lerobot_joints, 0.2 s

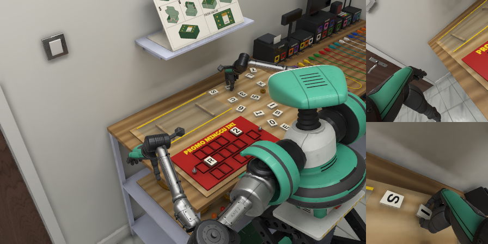R joints 97 43 -81 70 54 -69 56, 717 -302 864, 1 1 -100, 91 -41 0, 17, tips 15 25 124, 15 69 125, 6 44 74, -10 40 66, -22 39 60. L joints 103 108 -70 126 90 -71 20, 419 414 981, -1 0 -100, -100 0 1, 96, tips 15 12 123, 21 -106 124, 4 -106 125, -13 -107 122, -28 -104 102. Torso joints 163. Base. Camera -387 874 1898, 62 -48 -62, -64 -77 -5
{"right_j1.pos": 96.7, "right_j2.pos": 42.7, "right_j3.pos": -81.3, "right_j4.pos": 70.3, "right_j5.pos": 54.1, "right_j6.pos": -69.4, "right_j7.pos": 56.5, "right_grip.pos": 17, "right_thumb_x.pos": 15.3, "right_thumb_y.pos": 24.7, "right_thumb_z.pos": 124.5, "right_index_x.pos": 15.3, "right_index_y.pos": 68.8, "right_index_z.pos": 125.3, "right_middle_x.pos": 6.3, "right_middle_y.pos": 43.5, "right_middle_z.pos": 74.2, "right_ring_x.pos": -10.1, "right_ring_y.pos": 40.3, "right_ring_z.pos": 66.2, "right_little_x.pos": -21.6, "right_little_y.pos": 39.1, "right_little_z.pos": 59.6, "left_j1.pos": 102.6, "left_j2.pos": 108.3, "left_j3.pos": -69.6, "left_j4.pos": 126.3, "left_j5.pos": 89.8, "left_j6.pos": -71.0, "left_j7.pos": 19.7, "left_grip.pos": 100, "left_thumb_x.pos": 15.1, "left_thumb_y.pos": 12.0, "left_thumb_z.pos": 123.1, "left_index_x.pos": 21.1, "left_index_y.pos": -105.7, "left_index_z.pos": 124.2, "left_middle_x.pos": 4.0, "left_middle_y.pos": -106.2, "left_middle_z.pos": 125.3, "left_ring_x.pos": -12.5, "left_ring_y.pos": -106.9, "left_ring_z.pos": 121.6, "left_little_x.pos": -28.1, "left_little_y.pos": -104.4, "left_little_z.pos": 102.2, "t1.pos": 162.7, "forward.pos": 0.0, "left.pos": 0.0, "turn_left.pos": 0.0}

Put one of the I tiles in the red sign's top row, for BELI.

{"right_j1.pos": 97.1, "right_j2.pos": 42.7, "right_j3.pos": -81.1, "right_j4.pos": 70.5, "right_j5.pos": 54.3, "right_j6.pos": -70.0, "right_j7.pos": 56.4, "right_grip.pos": 1, "right_thumb_x.pos": 16.3, "right_thumb_y.pos": 38.6, "right_thumb_z.pos": 120.5, "right_index_x.pos": 17.3, "right_index_y.pos": 55.8, "right_index_z.pos": 121.3, "right_middle_x.pos": 6.3, "right_middle_y.pos": 43.5, "right_middle_z.pos": 71.5, "right_ring_x.pos": -10.1, "right_ring_y.pos": 40.2, "right_ring_z.pos": 63.5, "right_little_x.pos": -20.7, "right_little_y.pos": 39.1, "right_little_z.pos": 56.7, "left_j1.pos": 102.6, "left_j2.pos": 108.4, "left_j3.pos": -69.6, "left_j4.pos": 126.4, "left_j5.pos": 89.9, "left_j6.pos": -71.0, "left_j7.pos": 19.7, "left_grip.pos": 100, "left_thumb_x.pos": 15.1, "left_thumb_y.pos": 12.0, "left_thumb_z.pos": 123.1, "left_index_x.pos": 21.1, "left_index_y.pos": -105.7, "left_index_z.pos": 124.2, "left_middle_x.pos": 4.0, "left_middle_y.pos": -106.2, "left_middle_z.pos": 125.3, "left_ring_x.pos": -12.5, "left_ring_y.pos": -106.9, "left_ring_z.pos": 121.6, "left_little_x.pos": -28.1, "left_little_y.pos": -104.4, "left_little_z.pos": 102.2, "t1.pos": 162.7, "forward.pos": 0.0, "left.pos": 0.0, "turn_left.pos": 0.0}
